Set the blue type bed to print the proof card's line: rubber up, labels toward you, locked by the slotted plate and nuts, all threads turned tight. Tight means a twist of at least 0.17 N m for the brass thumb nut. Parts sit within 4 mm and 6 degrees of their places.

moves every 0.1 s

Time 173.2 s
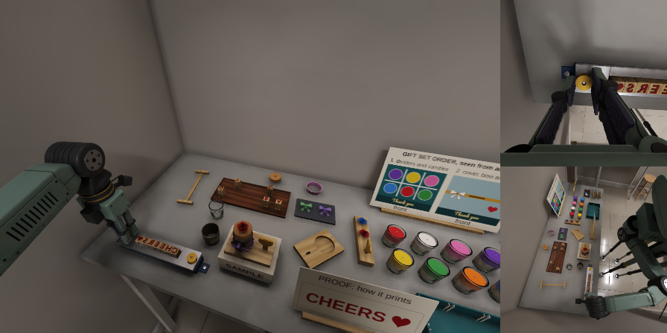C539 R415623331500600500594500466023e416569241

R500500500500557500500
R500500500500557500500
R500500500500557500500
R500500500500557500500
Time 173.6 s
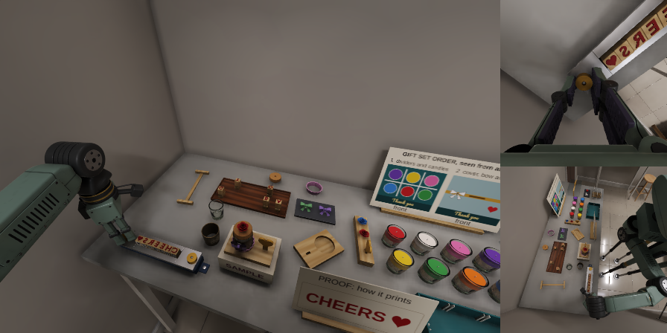C539 R415623331500600500538500408023e416572241

R499500500500556500500
R499500500500557500500
R499500500500556500500
R499500500500557500500
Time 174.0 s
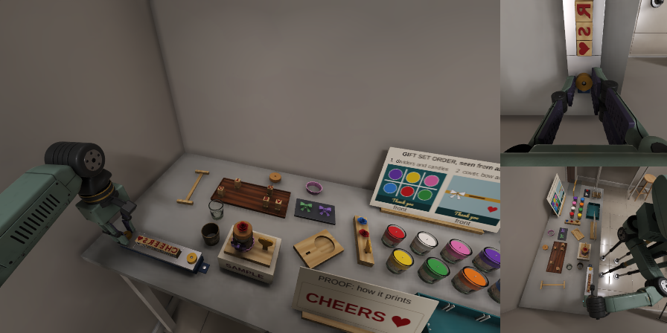C539 R415623331500600500459500409023e416574241

R499500500500557500500
R499500500500557500500
R499500500500552500500
R499499500500534500500
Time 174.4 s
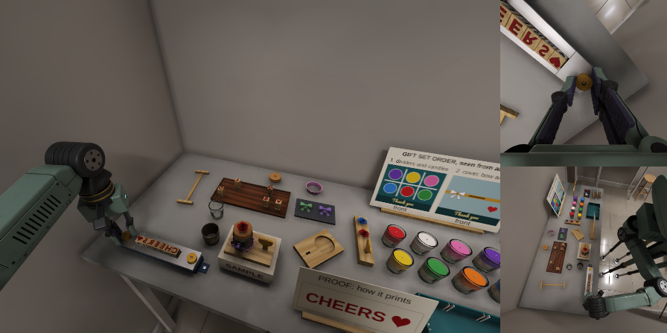C539 R415623331500600500406500465023e416576242

R499499500500514500500
hold
hold
R499499500501499500510
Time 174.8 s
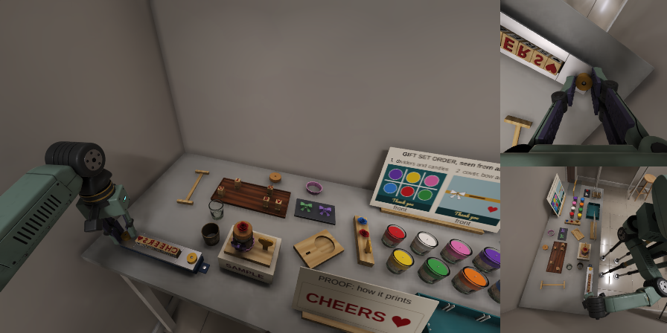C539 R415623331500600500403500477023e416576242

R499499500501499500507
hold
hold
R500501500499496500500
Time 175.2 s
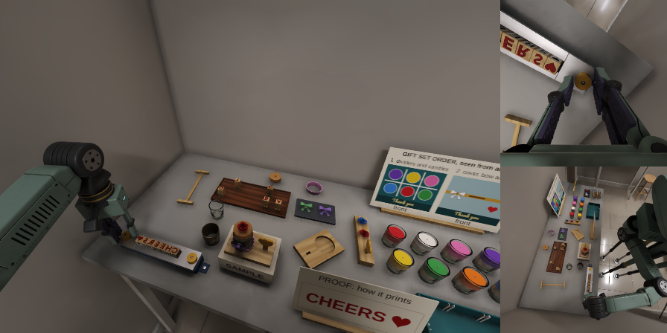C539 R415623331500600500403500477030e416576241

R500500500499477500500
R500500500500457500500e500499499
R500500500500446501500
R500500500500443500500
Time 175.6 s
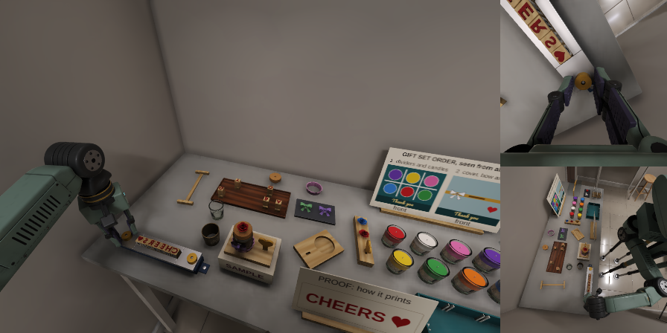C539 R415623331500600500427500432030e416575241

R500500500500444500500
R500500500500443500500
R500500500500443500500
R500500500500443500500
